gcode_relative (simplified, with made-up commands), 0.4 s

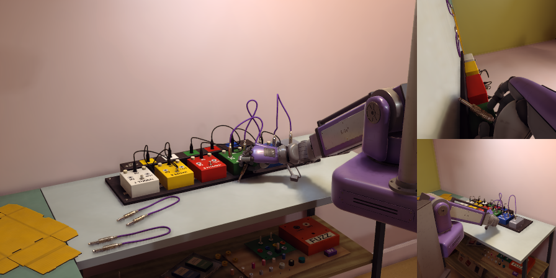R 632 -100 39, 80 6 -60, 34 77 54, 10, tips 17 27 104, 17 68 105, 7 36 87, -9 31 78, -18 32 70. Base. Camera -451 1340 797, 61 -71 -34, -76 -65 -2

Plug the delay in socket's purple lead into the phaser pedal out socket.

G91 G1 X3.1 Y-0.1 Z-0.8 A0.0 B0.0 C0.0 S5.4
M100 (thumb) 0.0 4.1 0.0
M100 (index) 0.3 -4.2 -0.3
